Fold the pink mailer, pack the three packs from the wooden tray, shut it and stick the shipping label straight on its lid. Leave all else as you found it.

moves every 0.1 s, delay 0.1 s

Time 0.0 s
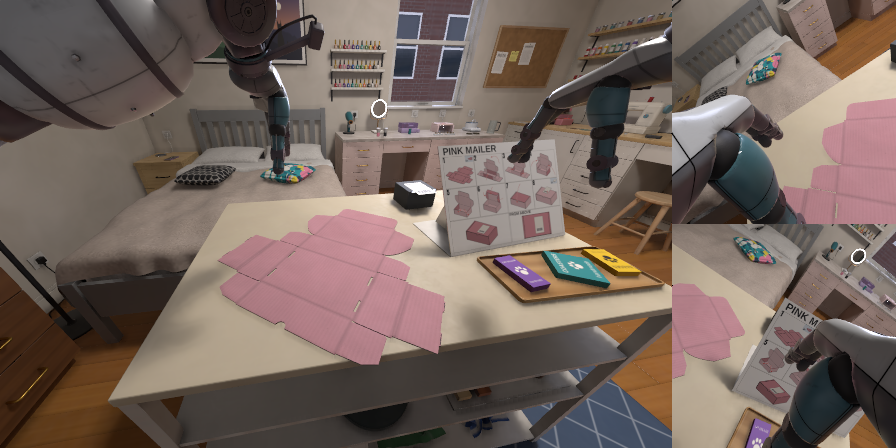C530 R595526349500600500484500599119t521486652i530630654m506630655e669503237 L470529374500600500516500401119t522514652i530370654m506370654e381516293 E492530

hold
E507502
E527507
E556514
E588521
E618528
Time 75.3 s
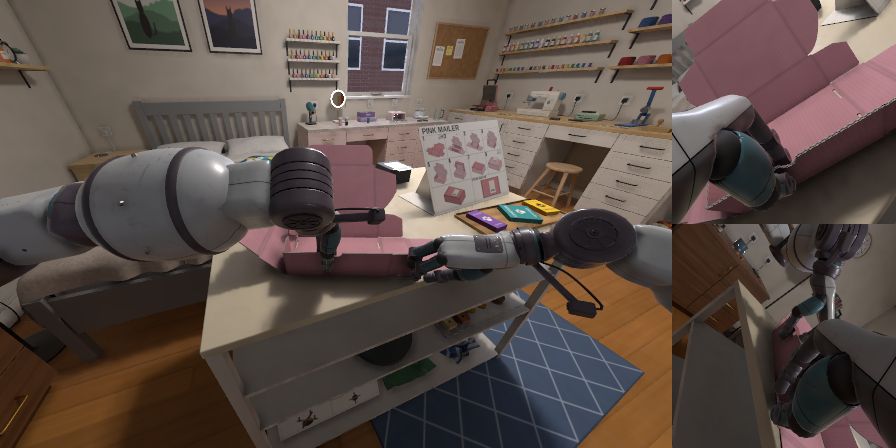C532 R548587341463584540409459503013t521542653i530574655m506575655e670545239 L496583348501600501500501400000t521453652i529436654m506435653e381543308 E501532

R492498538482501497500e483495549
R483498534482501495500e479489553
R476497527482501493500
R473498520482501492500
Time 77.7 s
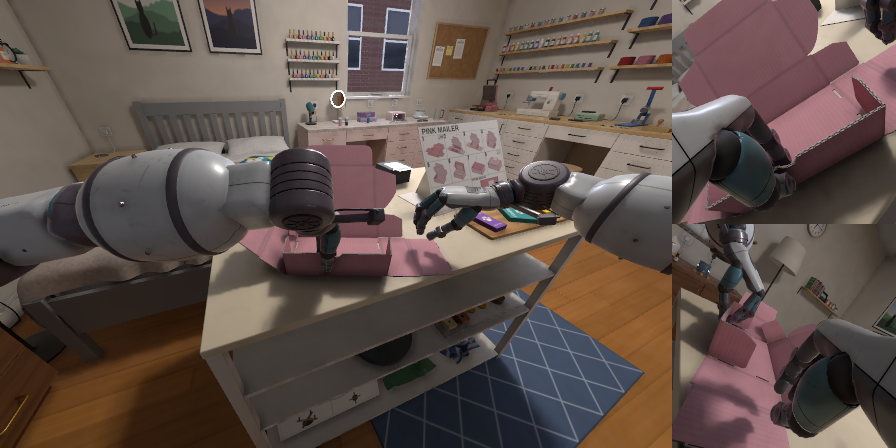C532 R561581376450586512416449519013t521541653i530574655m506575655e658549266 L496584348501600501500501400000t521453652i529436654m506435652e381543308 E501532

R504508556502500509500e468541538
R499509555502500509500e461544540
R493509550502501508500e458542537
R480510535502502506500e466534526
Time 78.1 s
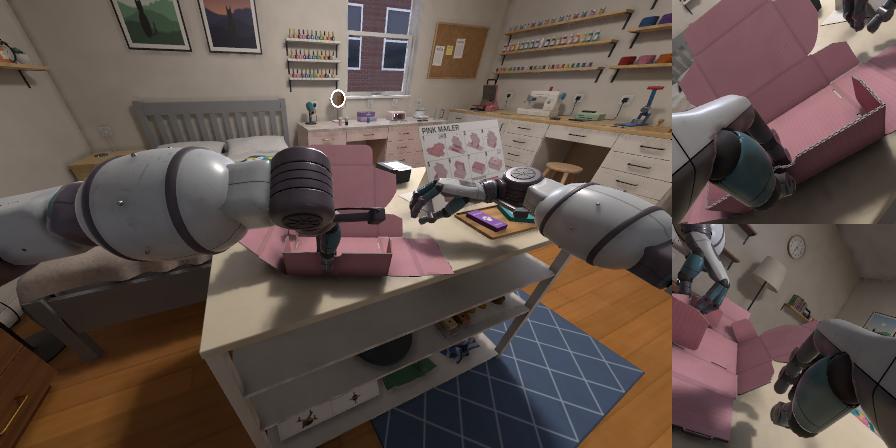C532 R562582398438577514424437517013t521541653i530574654m506575655e645564281 L496583348501600501500501400000t521453652i529436654m506435652e381543308 E501532

R469512519501503504500
R470510501
R479508487500503500500
R492506474501502500500
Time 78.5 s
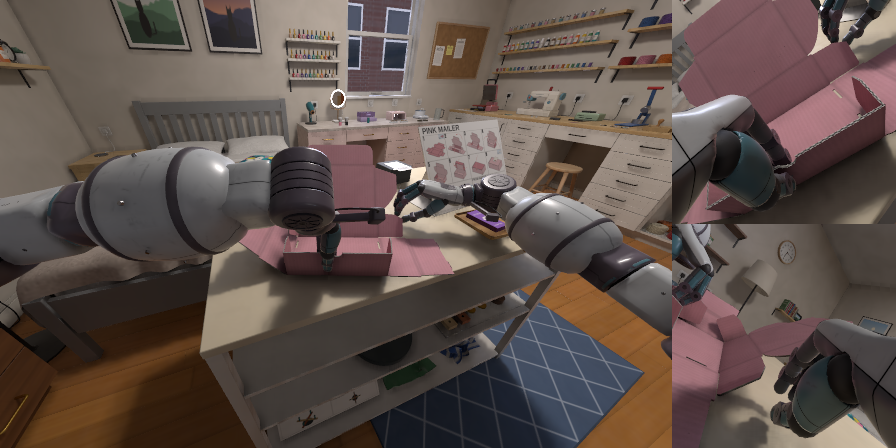C532 R551586403435574516428433518013t521541653i530574655m506575655e636574288 L496583348501600501500501400000t521453652i529436654m506435652e381543308 E501532

R500504466502501500500e525503469
R499501463504500500500e526501468
R493499463505500500500e522501470
R484499467505499498500e517499477
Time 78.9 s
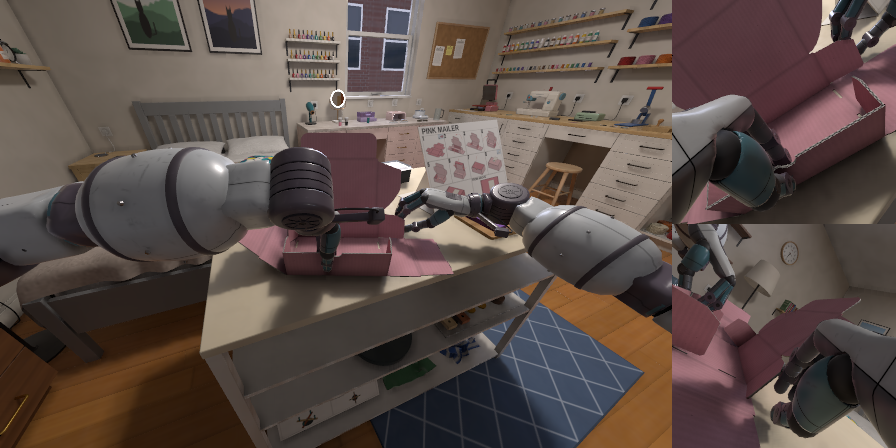C532 R550586389436574521428433517013t521541653i530575655m506575655e645576276 L496583348501600501500501400000t521453652i529436654m506435652e381543308 E501532

R477497473505500495500e513492485
R471496481504501490500e508483497
R469494489504502485500e503474508
R471496496504502482500e499469515
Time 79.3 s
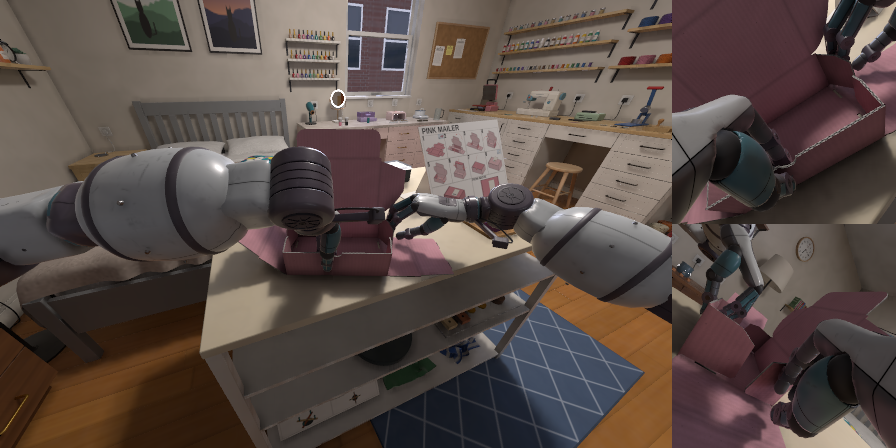C532 R540584379444578527421440513012t521541653i530574654m506575655e651572270 L496583348501600501500501400000t521453652i529436654m506435652e381543308 E501532

R475498500503503482500e496468519
R478499502500503482500e492468522
R480499505497504483500m500503501
R478501511497503487500
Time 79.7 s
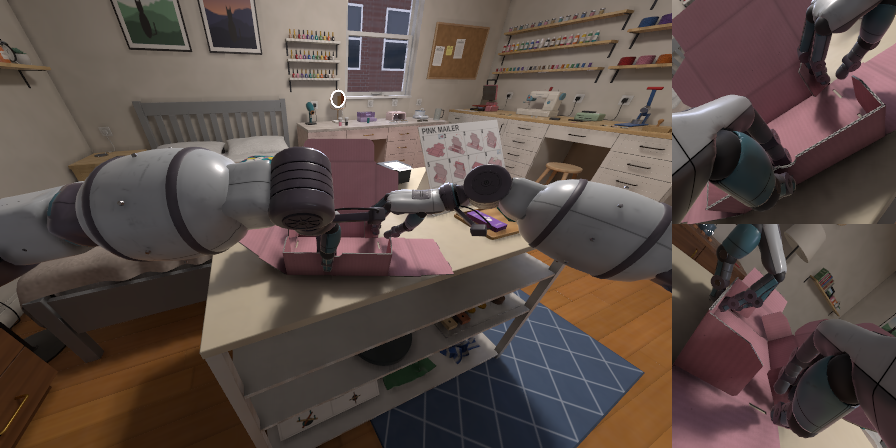C532 R531584378467589531409461515012t521541653i530574654m506573654e650560277 L496584348501600501500501400000t521453652i529436654m506435652e381543308 E501532

R476506515498502493500
R484507512
R494503505
R500501502500500500500
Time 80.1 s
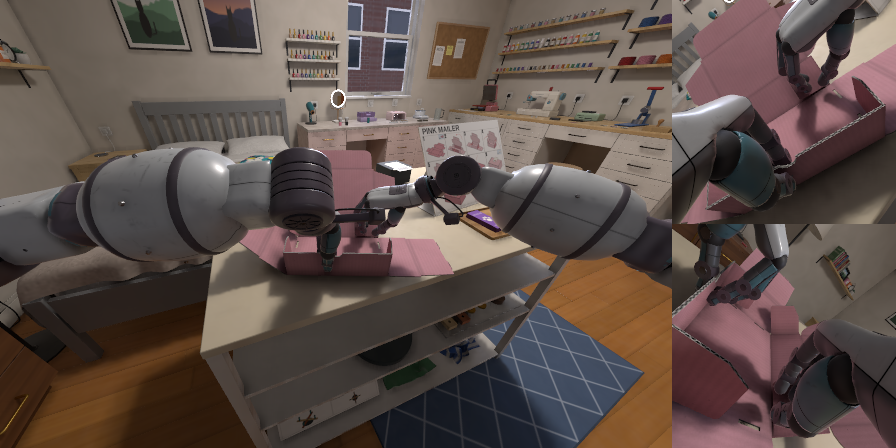C532 R524585382477593530406470519012t521541653i530574654m506574654e643555287 L496584348501600501500501400000t521453652i529436654m506435652e381543308 E501532

hold
R500502502
R503502500
R515500494501499504500
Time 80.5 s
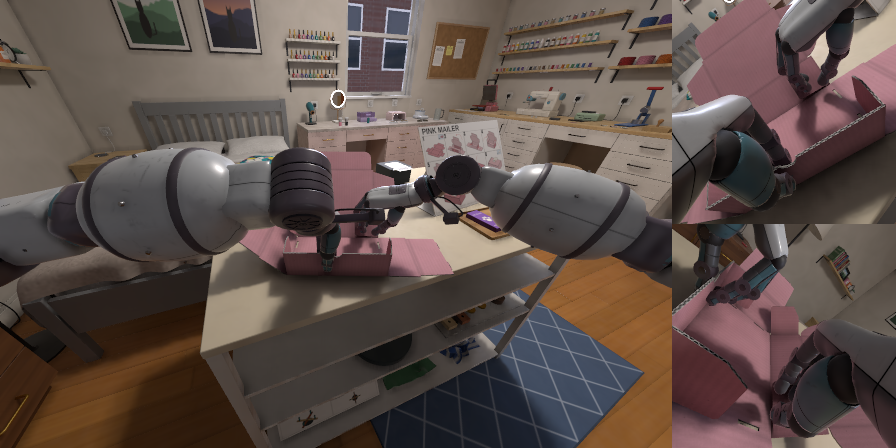C532 R524585382477593530406470518012t521541653i530574654m506575654e643555287 L496584348501600501500501400000t521453652i529436654m506435652e381543308 E501532

R530497487501498508500m500501500e523506471
R542495480497497505500
R544494478492498499500
R535493481490502497500m500499500
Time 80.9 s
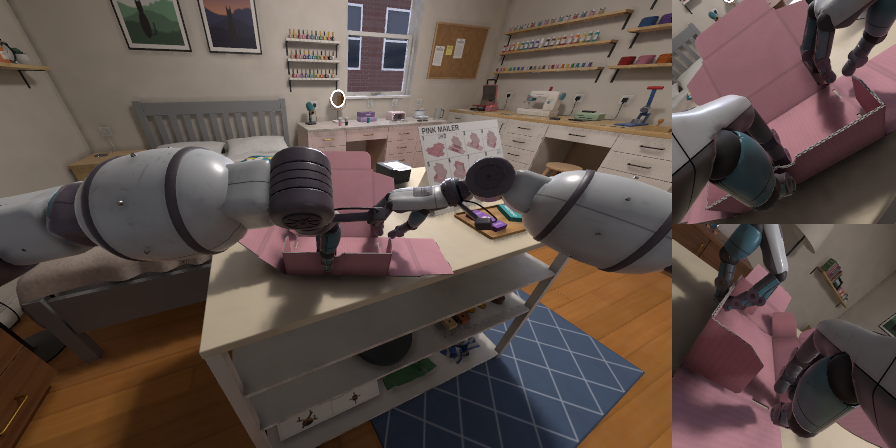C532 R537582375470591528408465516013t521541653i530574654m506576655e650556277 L496583348501600501500501400000t521453652i529436654m506435652e380543308 E501532

R524493486490508497500
R514492492492513498500
R507491497493516499500e508482490
R503492498493518499500
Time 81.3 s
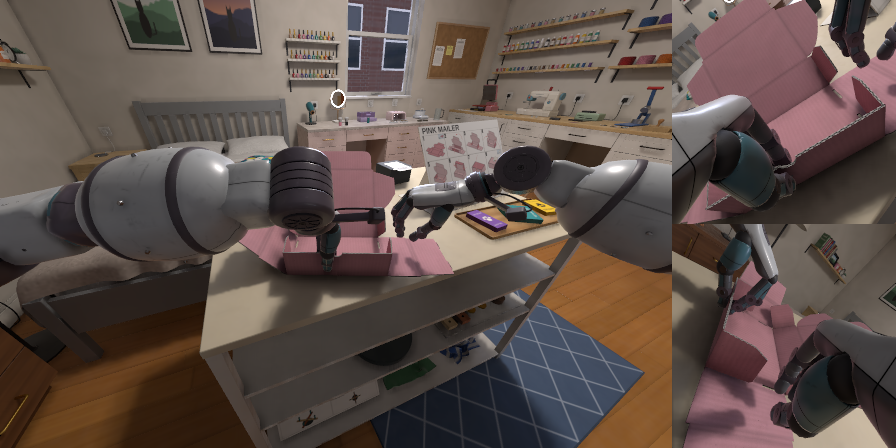C532 R546579369477595520410471533013t521541653i530574654m506575655e656551269 L496583348501600501500501400000t521453652i529436654m506435652e381543308 E501532

R504491498494519499500
R503491498495519499500
R503491499495518500500
R504493500493517500500
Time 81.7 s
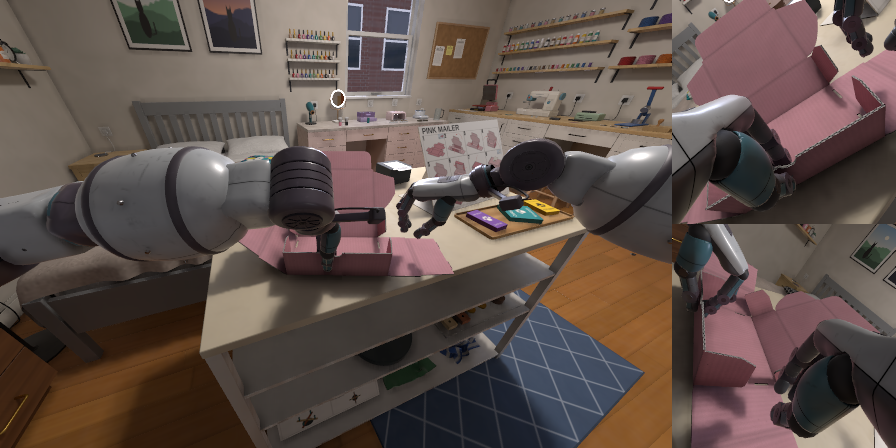C532 R548574368482597517422476558013t521541653i530574654m506575655e658545266 L496583348501600501500501400000t521453652i529436654m506435652e381543308 E501532

R505495501492517501500
R505497503491516504500
R506500505490515506500
R507502506489514507500
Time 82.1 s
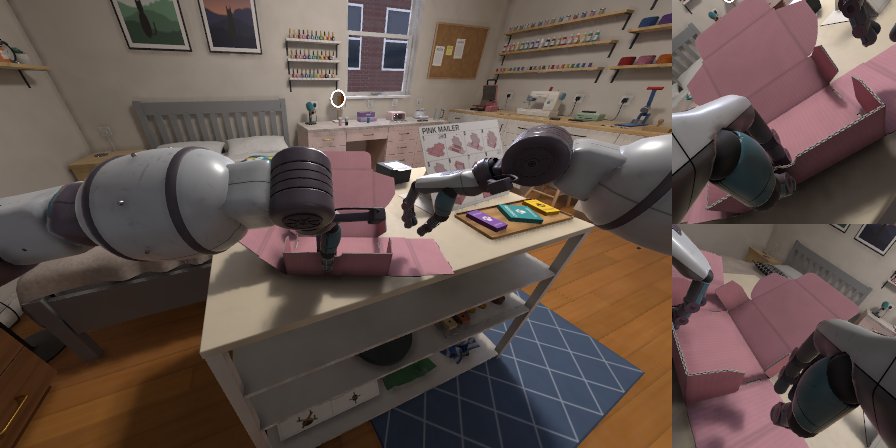C532 R550572367482598509440481578013t521541653i530574654m506575655e659542266 L496583348501600501500501400000t521453652i529436654m506435652e381543308 E501532

R506502505489514507500e500496500
R506502505489514507500
R507501506489514507500
R507502506489514507500
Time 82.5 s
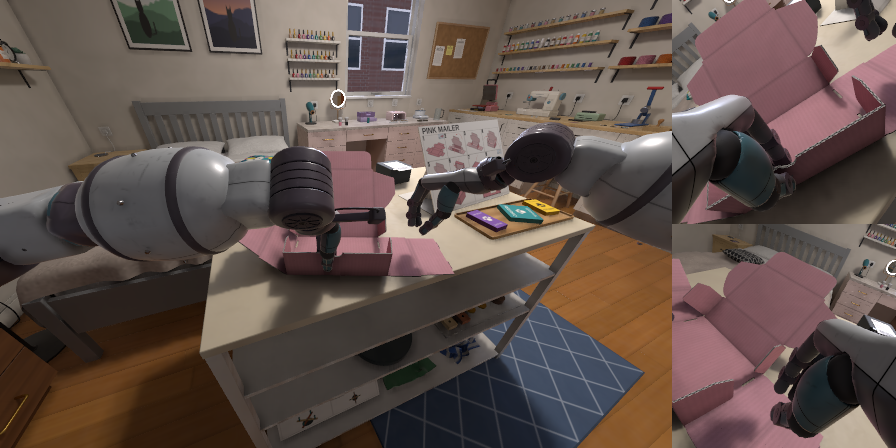C532 R552572369472596498459490590013t521541653i530574654m506575655e659541266 L496583348501600501500501400000t521453652i529436654m506435652e381543308 E501532

R506503506489513507500
R502505509489512508500
R499506513489511510500
R496508517489509512500
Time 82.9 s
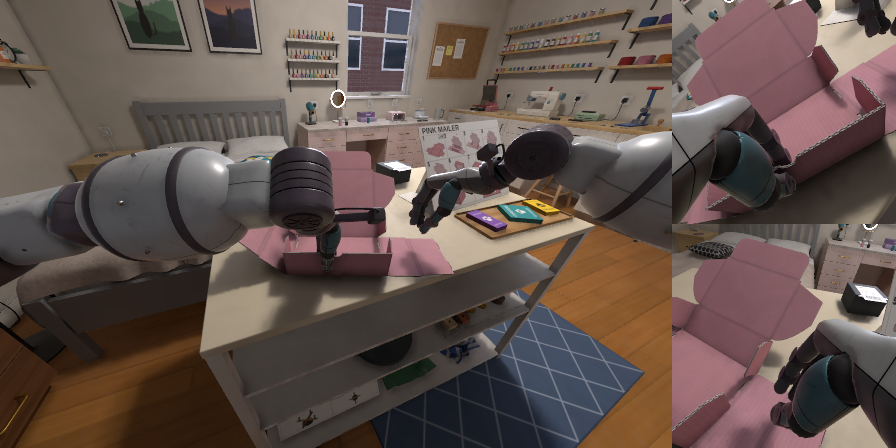C532 R553573371460591489477502597013t521541653i530574654m506575655e658542267 L496583348501600501500501400000t521453652i529436654m506435652e381543308 E501532

R495509518489508513500
R494510518489509514500e494506509
R494509518490509514500
R494509517490509513500
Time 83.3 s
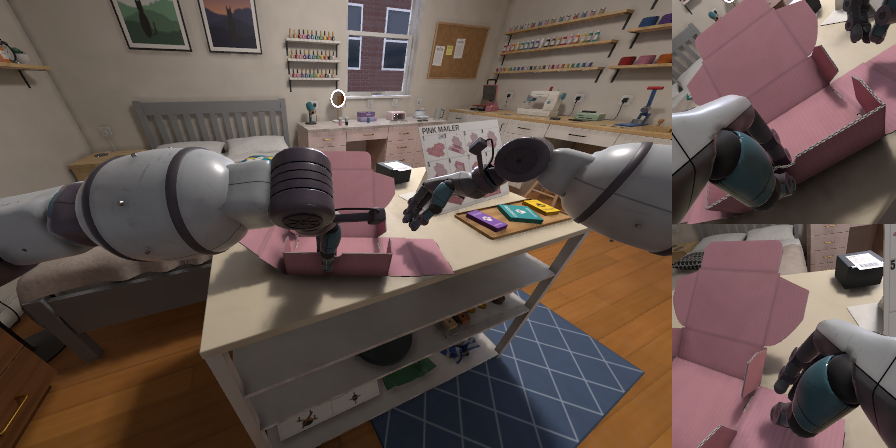C532 R550575376444581482487513598013t521541653i530574654m506575655e656545271 L496583348501600501500501400000t521453652i529436654m506435652e381543308 E501532

R494510516490508512500
R497506511494505508500
hold
hold
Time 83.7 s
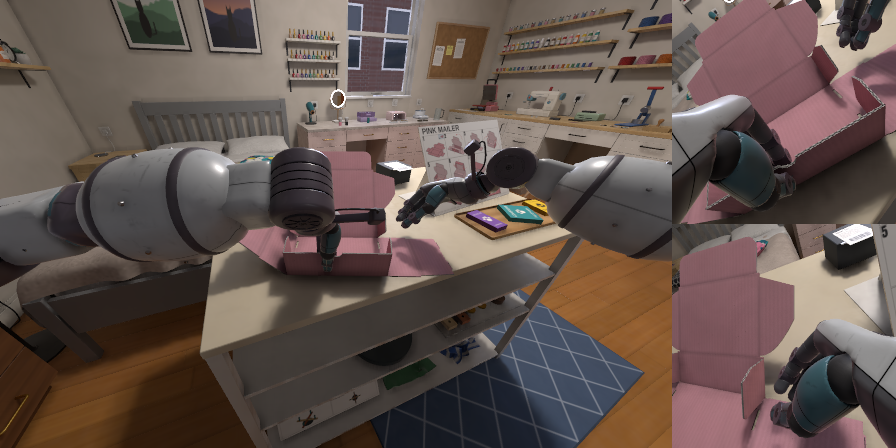C532 R548578382429568478494524597013t521541653i530574654m506575655e654548274 L496584348501600501500501400000t521453652i529436654m506435652e381543308 E501532

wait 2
R500502502
hold
R499503502
hold
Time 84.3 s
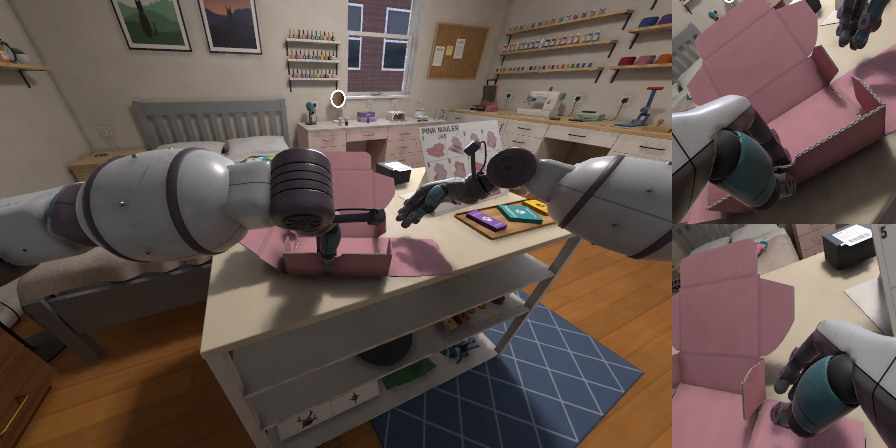C532 R547578382429568479494524597013t521541653i530574654m506575655e654548274 L496584348501600501500501400000t521453652i529436654m506435652e381543308 E501532

hold
hold
Rt500497501i500505501m500501500
Rt499478503i500528501m500515501
Rt497450499i500558493m499545499
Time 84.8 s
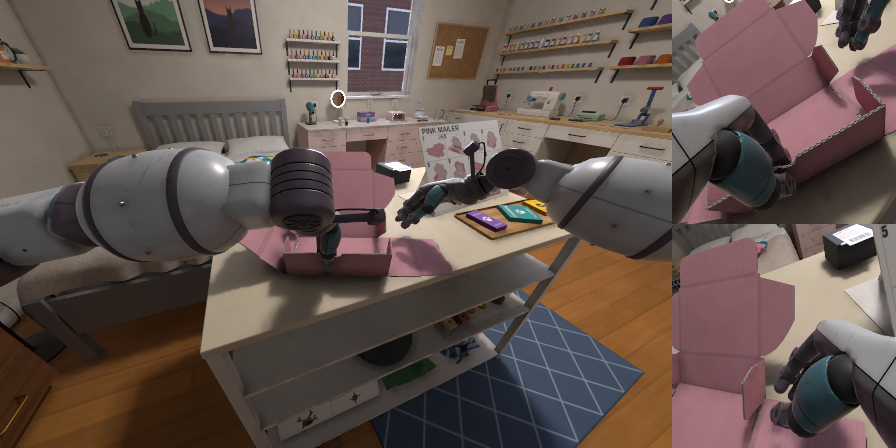C532 R547578382429568479494524597016t521540654i530577655m506575655e654549274 L496584348501600501500501400000t521453652i529436654m506435652e381543308 E501532

Rt498432486i500569481m500566488
Rt499439478i500556476m500564479
Rt501460477
Rt502481486i500514490
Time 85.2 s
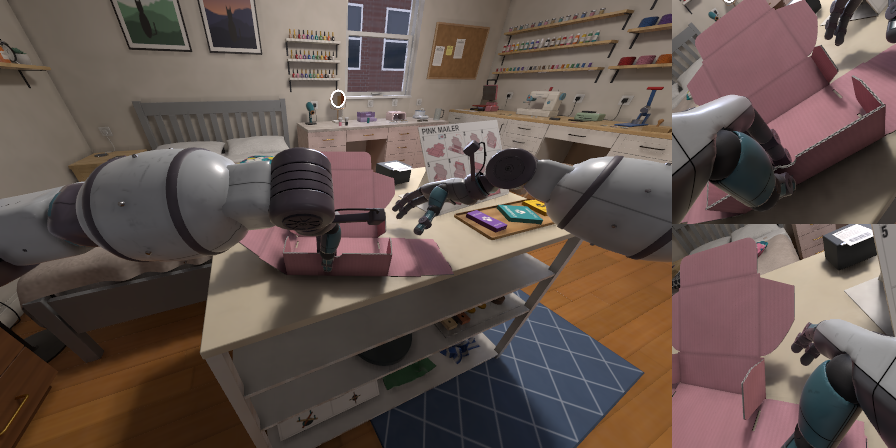C532 R547578382429568479494524597119t519468641i530651637m505646642e654549274 L496584348501600501500501400000t521453652i529436654m506435652e381543308 E501532

Rm500510493
Rt502498497
hold
hold
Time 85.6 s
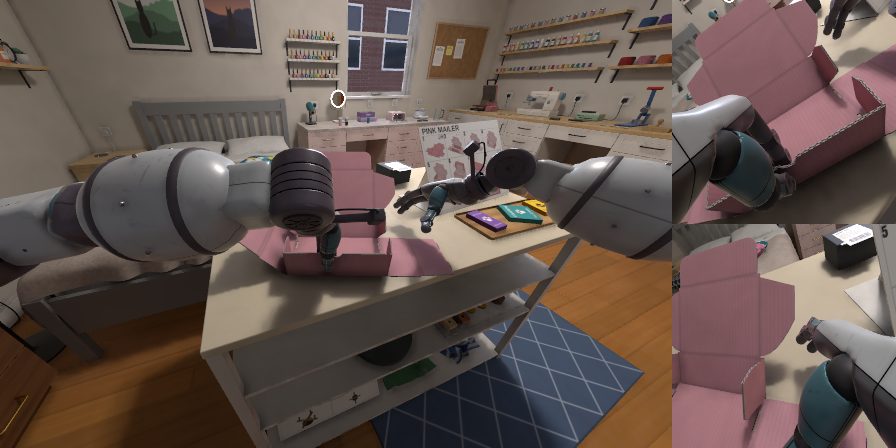C532 R547578382429568479494524597119t521456631i530659630m505660632e654549274 L496584348501600501500501400000t521453652i529436654m506435652e381543308 E501532

R487505508497502504500 L500512502496501501500
R474508514495503508500 L500512503493501501500
R467511516494504509500e485509520 L500513504492500501500
R469509514495504508500e487506517 L500513503493500501500
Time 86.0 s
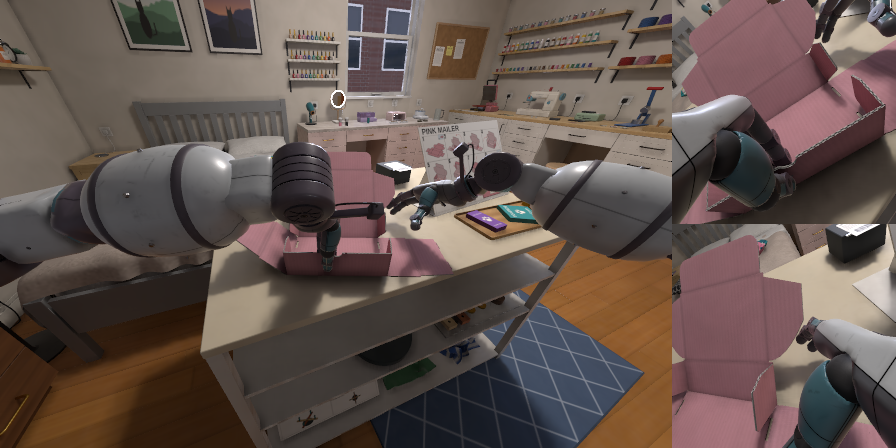C532 R540579385424561478495528596119t522456630i530660630m505660631e651551277 L496584348501600496499496400000t521453652i529436654m506435652e381543308 E501532

R469506507498505505500e490503513
R470504501500505502500e492499510
R475503493500504500500 L500512499
R482502488500502500500
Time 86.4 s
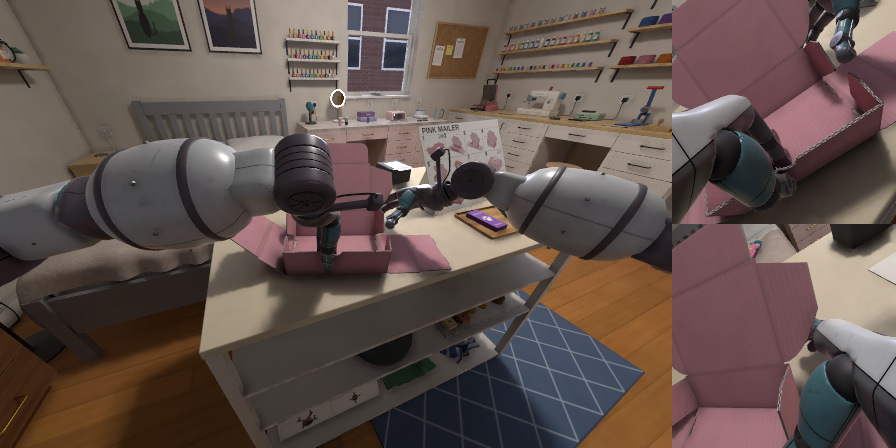C532 R529581387419556481499531595119t522456630i529660630m505660631e646551283 L496583349501600492500492400000t522453652i529436654m506436652e382542308 E501532

R489502484500501500500
R493501481500501499500
R495500479i501499501
R496500479499500499500
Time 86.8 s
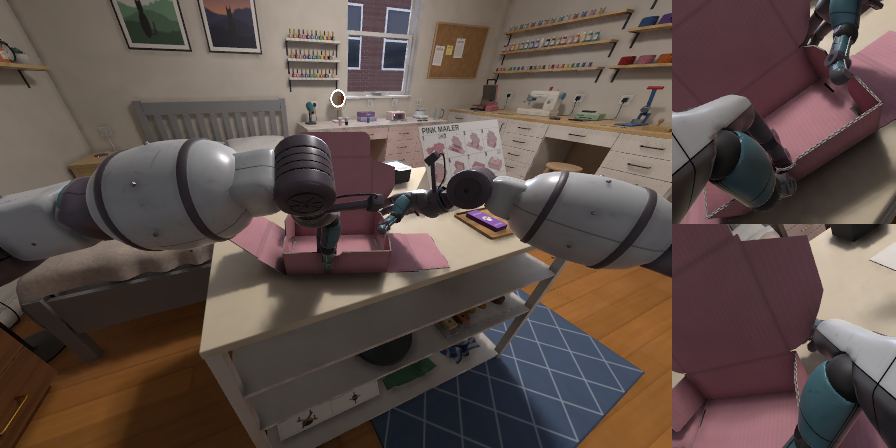C532 R523581380418556484503531595119t522456630i529660630m505660631e648551281 L496583349501600492500492400000t522453652i529436654m506436652e382542309 E501532

R497500480499500500500i501500501
R497501480499501500500e508495490
R498500480
R498500481500501500500
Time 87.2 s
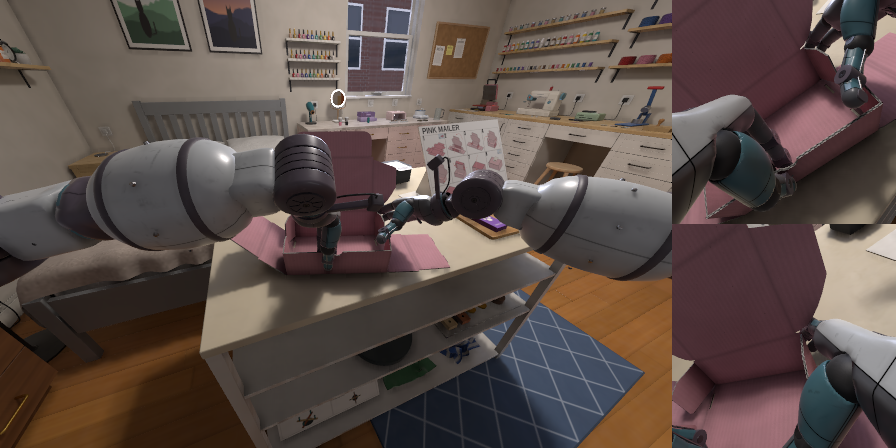C532 R522580371418555485505532595119t522456630i530660631m505660631e651549277 L496583349501600492500492400000t522453652i529436654m506436652e382542309 E501532

R499502487
R499504493501500499500
R499505498503499499500i500498501m500498501
R499506499505499500500
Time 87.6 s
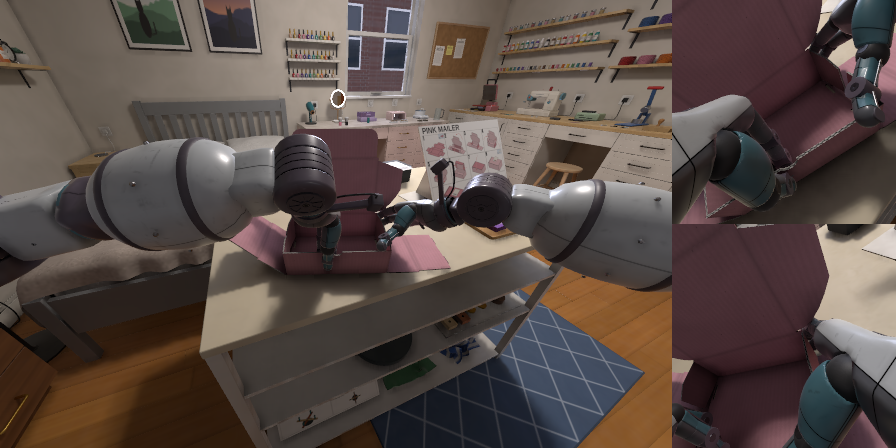C532 R522580366418556487506530595119t522456630i530661630m506663630e654549273 L496583349501600492500492400000t522454652i529436654m506436652e382542309 E501532

R499507499506500500500m499496502
R499508498507500499500
R500508498507500499500
R500508498507499500500t499500500i500498501
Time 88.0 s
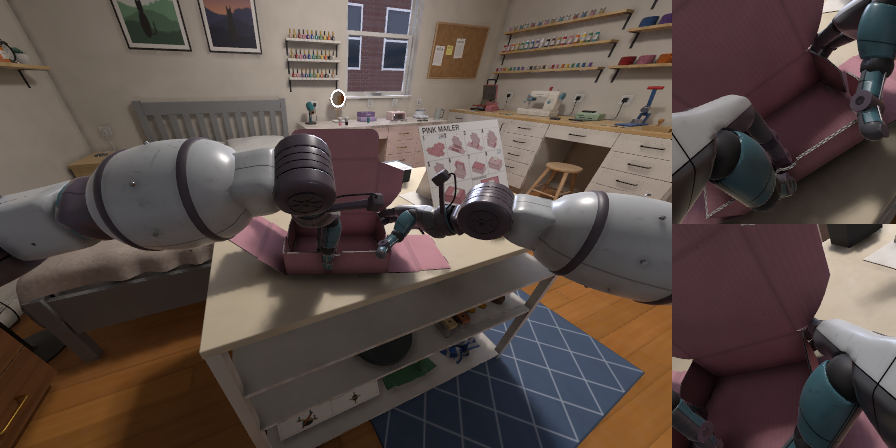C532 R522582366419558493506521598119t523455630i530660630m506661631e655550271 L496583349501600492499492400000t522454652i529436654m506436652e382542309 E501532

Rt497501500m499497501
R499508501502500500500t494501500
hold
Rt491502501i500499500
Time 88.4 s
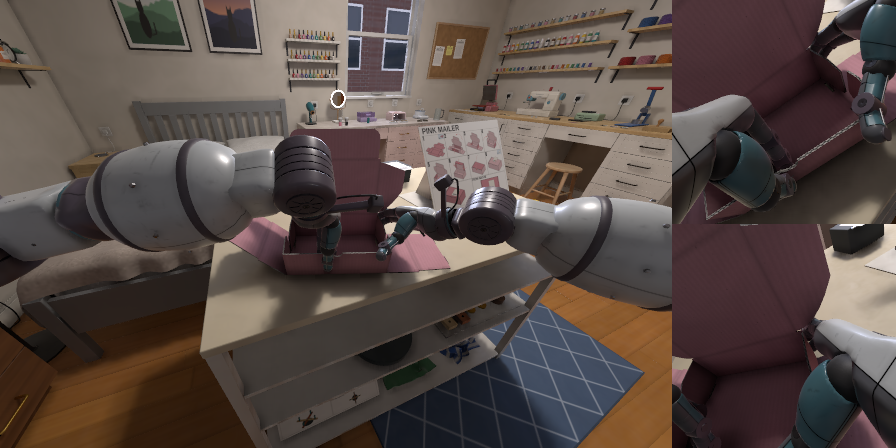C532 R522582365419558494505517598119t527454629i530659631m506661631e656551270 L496583349501600493499493400000t522454652i529436654m506436652e382543309 E501532

Rt493504502i499500500m500498501 Lt504467486i499521490m501506497
Rt495507505i500501500m500499501 L500512501496500501500t503471489i499519492m501505498
Rt495509509 L500511502495500501500t503474491i499516493m500504499
Rt496513511 L500511502495501500500t502476492i497515494m500503499
L501511502495501500500t501477492i495513494m500502499
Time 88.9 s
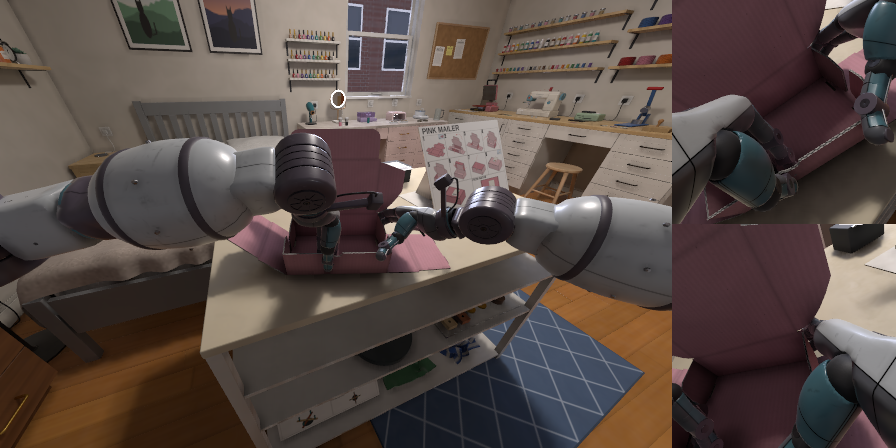C532 R522582365419558494505518598119t527456631i529661630m506662631e656551270 L496583349501600490500490400000t523455653i534437654m506437652e382543309 E501532

Rt494512508 L500511502495501501500t502478492
Rt493514508m500499500 L500510502495501501500t502479493i499513495m500502499
Rt493514509 L500510502495500501500t502480493i498512495
R498508502 L500510502495500500500m500502499
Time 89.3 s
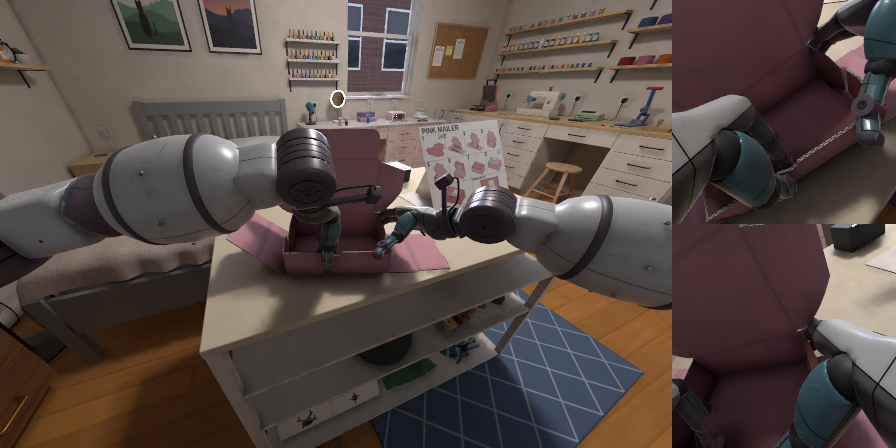C532 R522582365419558493504518598119t529461637i530660630m506662631e656551270 L496583349501599485499485401000t522455653i531436655m506436652e383543309 E501532

L499510502495501500500t502481494i499512495
L499509502496501501500
Rt493505504i500497502m499497502 L499509501497500501500
Rt493504500i500494503m499496502
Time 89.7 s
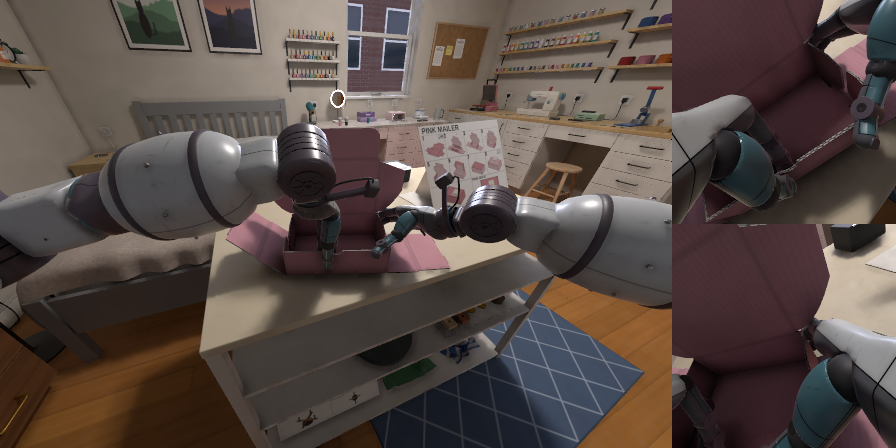C532 R522582365419557493504519598119t529466641i530660630m506662631e656551270 L496583350501598480499480402000t521455653i529436655m506436652e383543310 E501532

Rt493509503i500491505m499494503
Rt492511504i500492505
Rt492512506m500495502
hold
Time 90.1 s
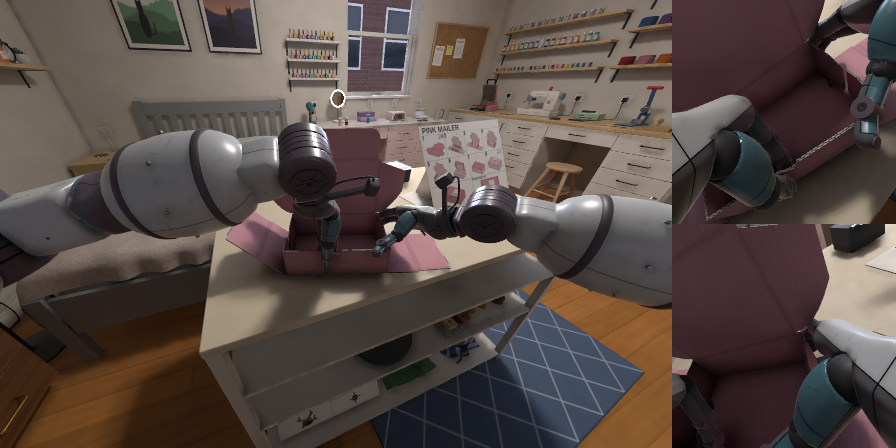C532 R522582365418558493505518598119t530466639i530655633m506660632e656551270 L496583350501598480499480402000t521454653i530436655m506436652e383543310 E501532

Lt502482494m500502499
hold
L500501502500500500500
hold
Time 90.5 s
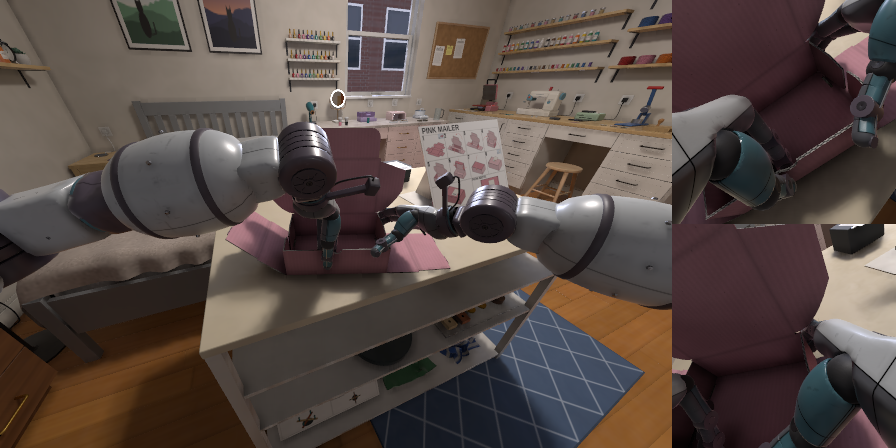C532 R522582365419558494505518598119t531468640i530654634m506659632e656551270 L496583350501598479500479402000t521454653i530435655m506436653e383543310 E501532

hold
L499502500
Lt502485495i500510496
Lt501494498i500504498m500501499
L500502501t500501500i499500500m500499500
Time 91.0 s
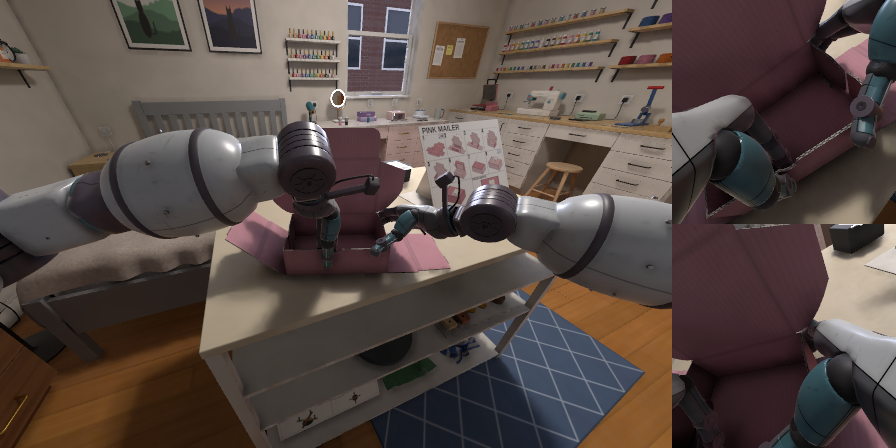C532 R522582365419558493505518598119t531469641i530654634m506658632e656551270 L496583350501598480500480402000t521455653i530435655m506435653e383543309 E501532

Li499500500
Lt500501500i500499500m500499500
Lm500499500
Lt500502500i500497500m500497500
Lt500506500i500492500m500493501
Lt500509499i500485499m500489501
Lt501510500i500486500m500487502
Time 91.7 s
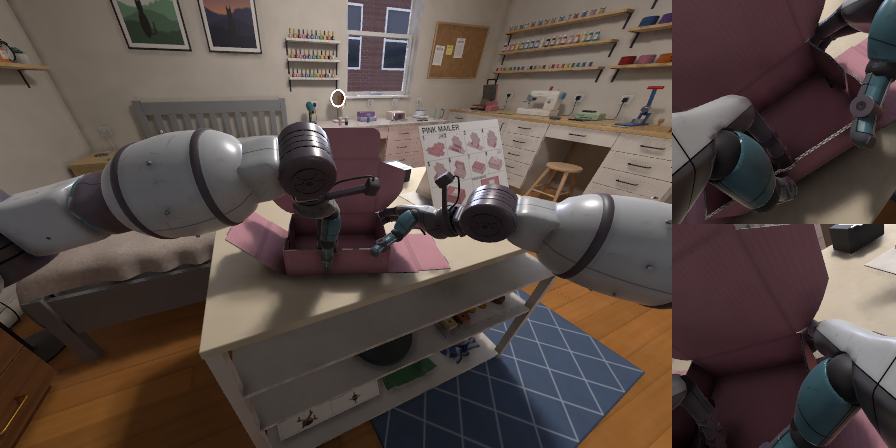C532 R522582365419558493505518598119t531469641i530654634m506658632e656551270 L496583350501598479500479402007t521458653i529431655m506431653e383543309 E501532

Lt501505500i500491500
hold
Lt500499500
hold
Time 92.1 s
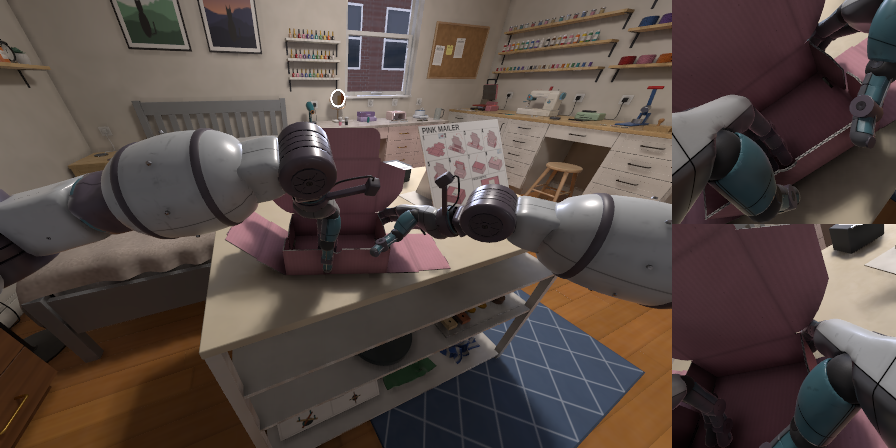C532 R522582365419558493505518598119t531469641i530654634m506658632e656551270 L496583350501598480500480402028t522466653i529418654m506419655e383543309 E501532

hold
L499503500
L499505499499500501500
L499504499
L500500500
L500498500
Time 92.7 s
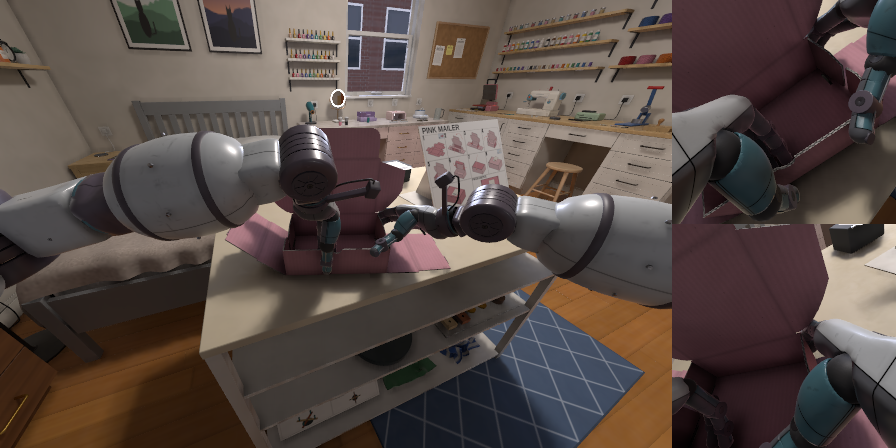C532 R522582365419558493505518598119t531469641i530654634m506658632e656551270 L496585349500598479500479402028t521466653i529418654m506419655e383543309 E501532

L500498501
L500498501
L500497501
L500490501
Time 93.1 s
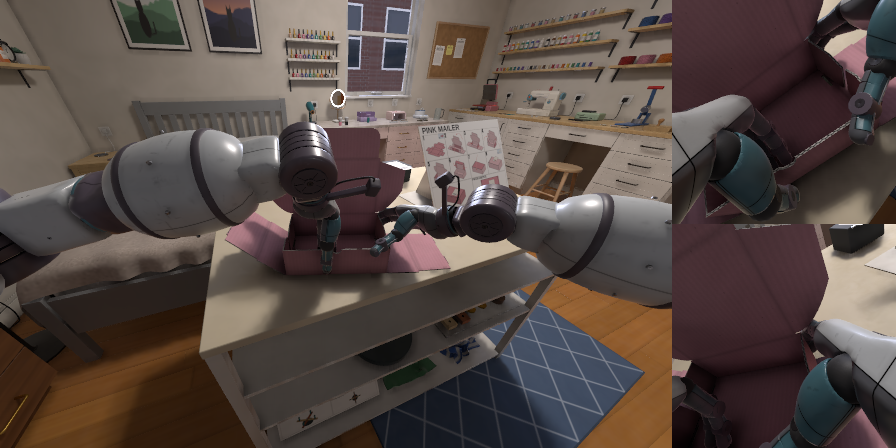C532 R522582365419558493505518598119t531469641i530654634m506658632e656551270 L496583349500598479500479402028t521466653i529418654m506419655e384543310 E501532

L500481501
L499471501e501483501
L499464501500501500500e502479501
L497465499501503499500e498481498
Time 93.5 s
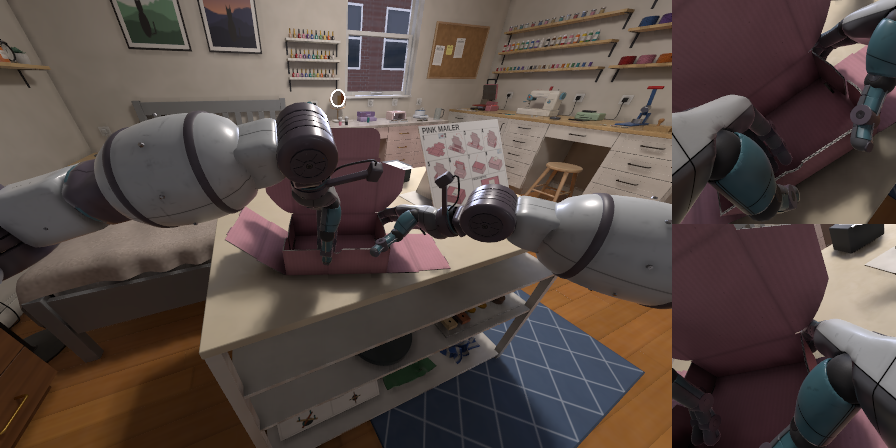C532 R522582365419558493505518598119t531469641i530654634m506658632e656551270 L496576349501598479500479402028t521466653i529418654m506419655e384539310 E501532

L494471496503506499500
L489480493505511498500
L486487490507515497500
L484491490508516497500
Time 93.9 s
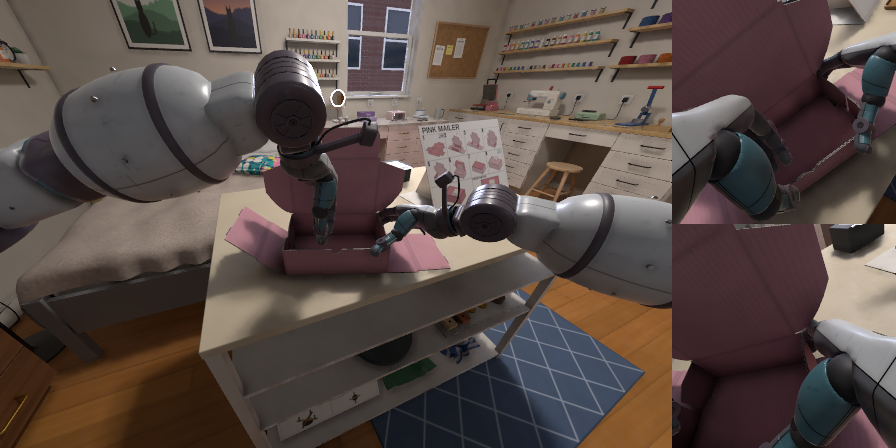C532 R522581365419558493505518598119t531469641i530654634m506658632e655551270 L493562347500599483490483402028t521466653i529418654m506419655e380533307 E501532

L484491490508517497500
L484491489508517496500
L484492489508516496500e467507471
L483492489508516496500e470506470
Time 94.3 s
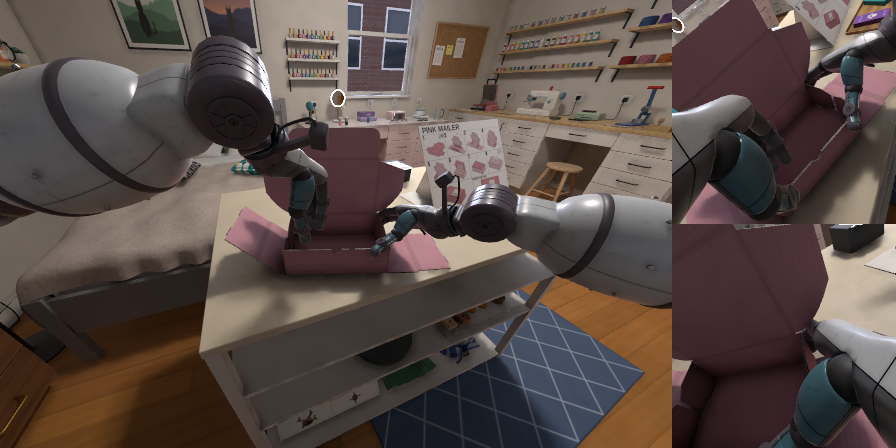C532 R522581365419558493505518598119t531469641i530654634m506658632e656551270 L488559344501600494469495405028t521466653i529418654m506419655e368536298 E501532

L484491490508517496500e471507469
L484492490508517496500e471507467
L483493490508517496500
L475494493506517496500
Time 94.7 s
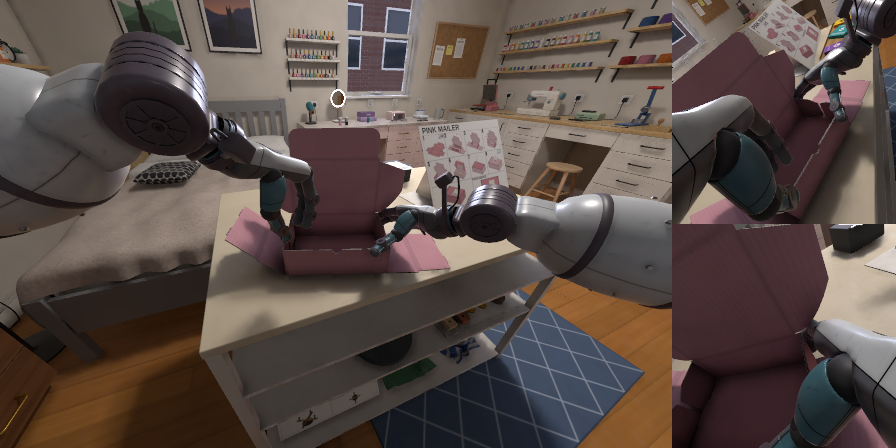C532 R522582365419558493505518598119t531469641i530654634m506658632e656551270 L482555339506600506447509416028t521466653i529418654m506419655e356538285 E501532

L464497497505517496500
L453501502504517495500
Rt491508504i500496502m499496502 L447504504502518494500
L444504506502519494500e474502443
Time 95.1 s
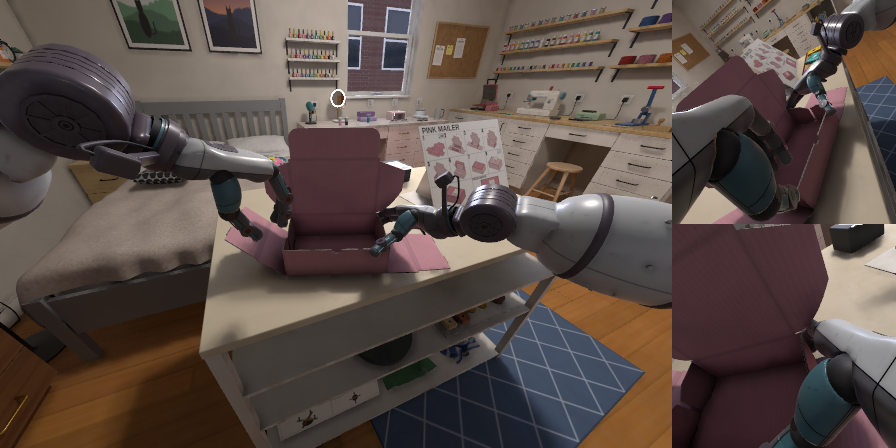C532 R522582365419558493505518598119t531469641i530654634m506658632e655551270 L470552337514598514429520433028t521466653i529418654m506419655e342542265 E501532

L443504507502518495500
L446506512502517495500
L451509518501517494500
L458514530501516494500
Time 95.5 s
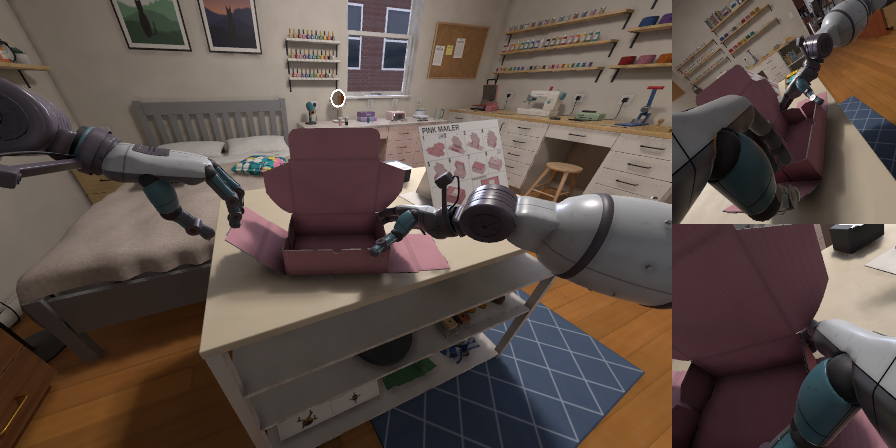C532 R522582365419558494505518598119t531470642i530653635m506658633e656551270 L444554339526596514414529457028t521466653i529418654m506419655e334543245 E501532

L466518541500515494500
L471521547500514495500
L472521547500513495500e516517537
L481515532500509497500
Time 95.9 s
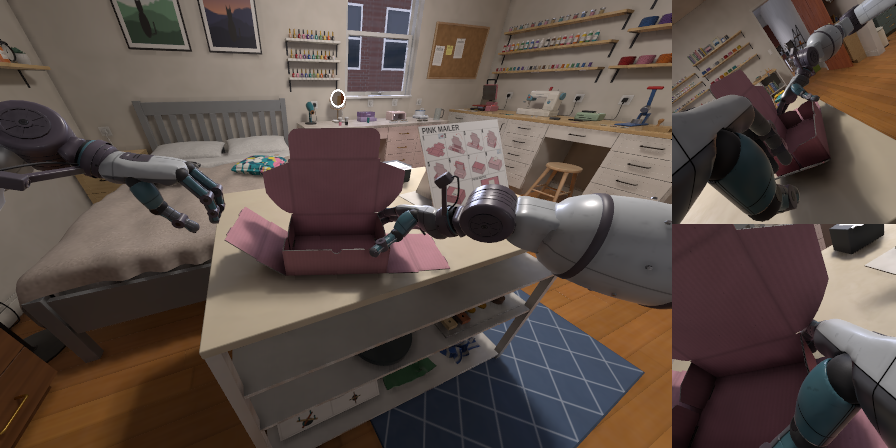C532 R522582365419558494505518598119t531470642i530653635m506658633e656551270 L431558351536593510410537476028t521466653i529418654m506419655e336550251 E501532

L492507514500504499500
hold
hold
hold
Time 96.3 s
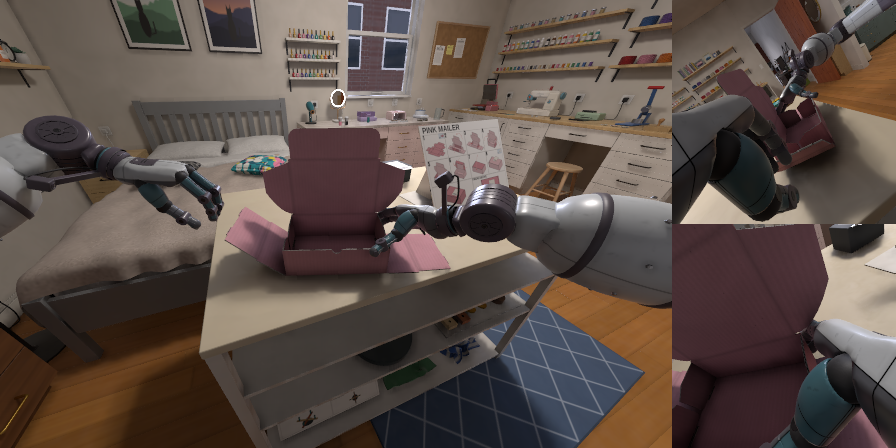C532 R522582365419558493505518598119t531470642i530652635m506658633e655551270 L424563361541591507410541486028t521466653i529418654m506419655e339553257 E501532

hold
L500501502
L499502503
hold
hold
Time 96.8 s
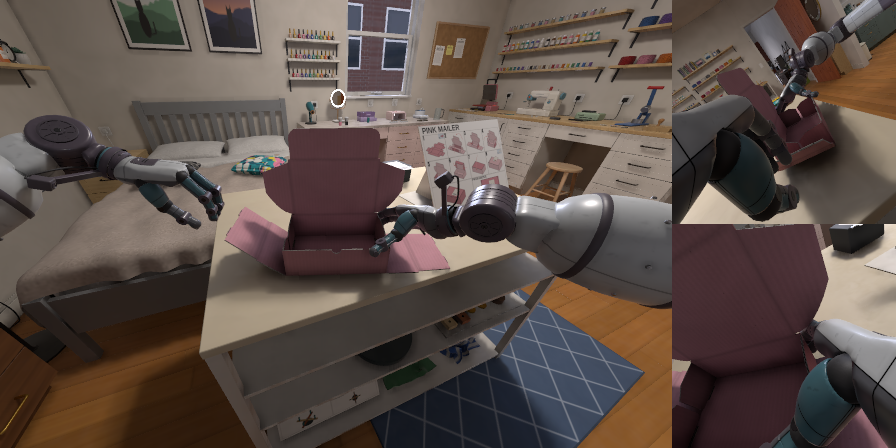C532 R522582365419558493505518598119t531470642i530652635m506658633e655551270 L424563361540591507410541485028t521466653i529418654m506419655e340553258 E501532

hold
L502523500500500499500
L505542499
L514532501500502499500
